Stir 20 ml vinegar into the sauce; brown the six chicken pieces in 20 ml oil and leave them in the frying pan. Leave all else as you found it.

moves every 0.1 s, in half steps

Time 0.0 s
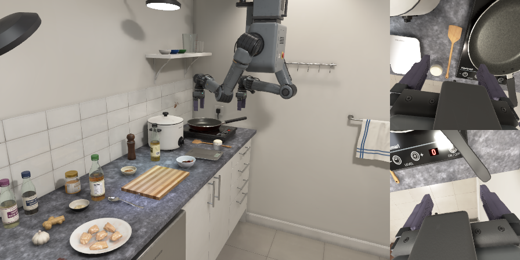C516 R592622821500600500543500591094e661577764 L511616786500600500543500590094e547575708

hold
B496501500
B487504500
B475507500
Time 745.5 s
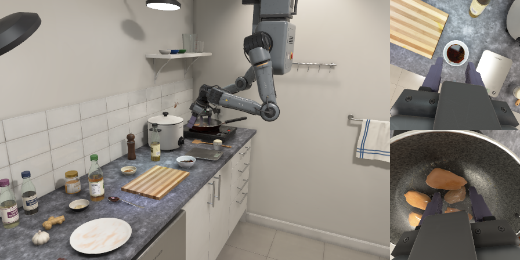C516 R525660840500600500594500534055e588568788 L497614667459591508520500598046e599584633

R500500500500500500497
R500500500500500500496
hold
hold
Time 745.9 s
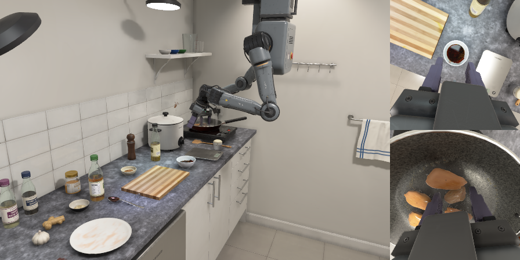C516 R525660840500600500594500534051e588568788 L497614667459591508520500598046e599584633

R500500500500500500497
hold
R500500500500500500497
hold
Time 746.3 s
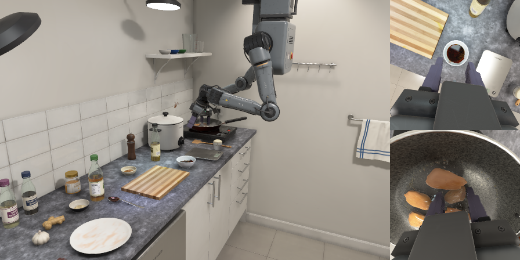C516 R525660840500600500594500534045e588568788 L497614667459591508520500598046e599584633

R500500500500500500497
hold
R500500500500500500497
hold
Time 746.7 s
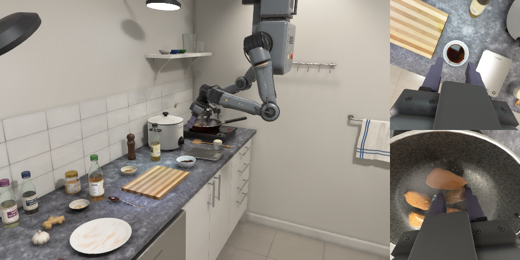C516 R525660840500600500594500534039e588568788 L497614667459591508520500598046e599584633

R500500500500500500497
hold
R500500500500500500497
hold
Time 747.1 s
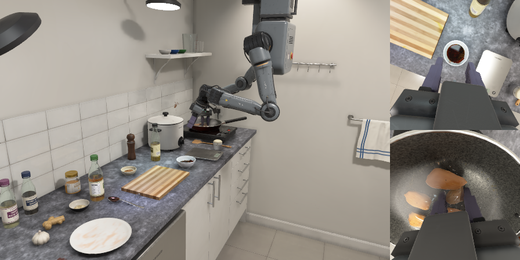C516 R525660840500600500594500534034e588568788 L497614667459591508520500598046e599584633

R500500500500500500497
hold
R500500500500500500497
hold
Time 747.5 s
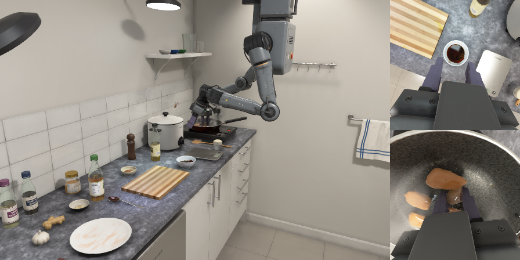C516 R525660840500600500594500534030e588568788 L497614667459591508520500598046e599584633

hold
hold
R503480499500502500500
R505462498500508500500
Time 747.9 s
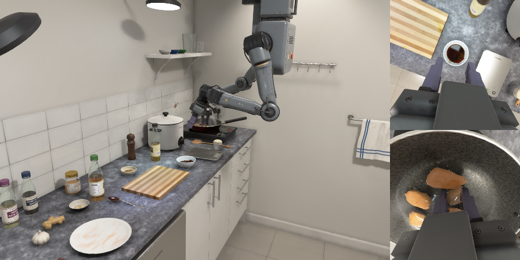C516 R525659840500600500594500533030e590570787 L497614667459591508520500598046e599584633

R515470497500532500500
R522484498500556500500
R524494498500568500500
R523498499500570500500
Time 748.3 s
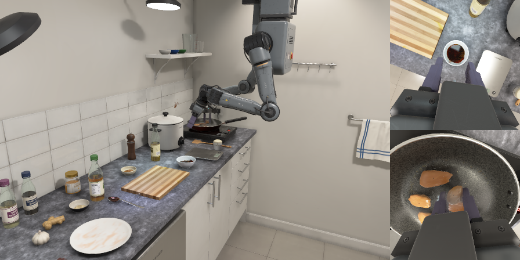C516 R529654840499600500600501497030e593574782 L497614667459591508520500598046e599584633

R523502499501570498500
R522504498501570498500
R522508498500564500500
R519516499500554500500
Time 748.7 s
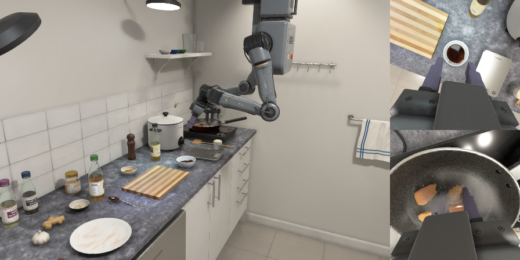C516 R534655840500600500585500448030e593575778 L497614667459591508520500598046e599584633

R512526500498532499500
R503530499500512500500
R500520500
hold
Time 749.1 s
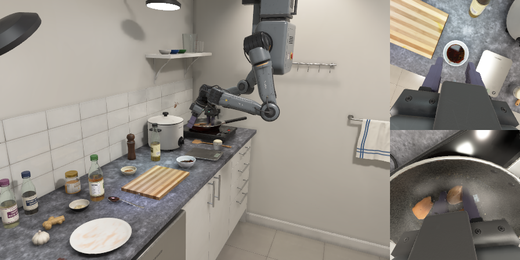C516 R536661839500600500576500435030e591574778 L497614667459591508520500598046e599584633

hold
hold
hold
R500500500500500500524
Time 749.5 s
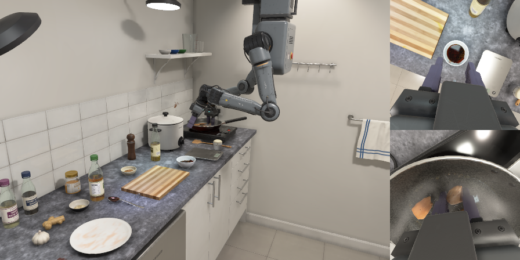C516 R535661839500600500576500435030e591574778 L497614667459591508520500598046e599584633

hold
hold
hold
hold
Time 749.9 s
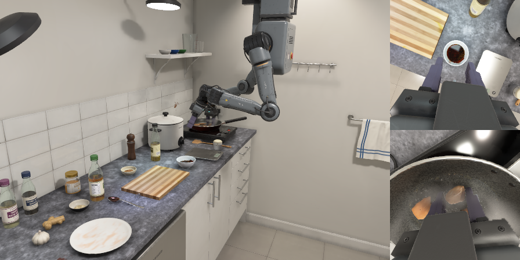C516 R535661839500600500576500435048e591574778 L497614667459591508520500598046e599584633

hold
R500494500
R502472501500498500500
R502454501503490499500
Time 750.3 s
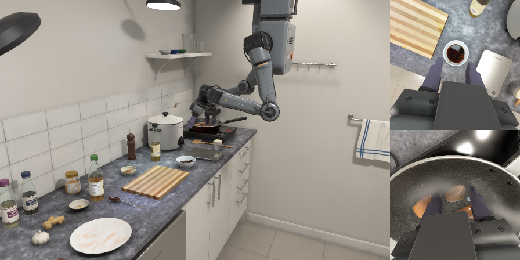C516 R536659839500600500576500435054e592574777 L497614667459591508520500598046e599584633

R504454500507464499500
R507464499512436502500
R510474499515420502500
R509480496517416503500
